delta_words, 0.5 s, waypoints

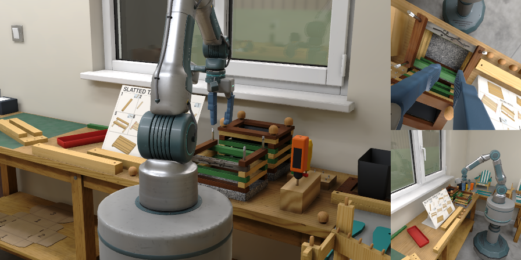R 69 420 1645, 1 100 -1, -92 1 39, 33. Base. Camera 647, 0 27 96, 100 0 0

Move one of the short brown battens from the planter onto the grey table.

R left 55 down 60 away 29 cw 9 B500499500
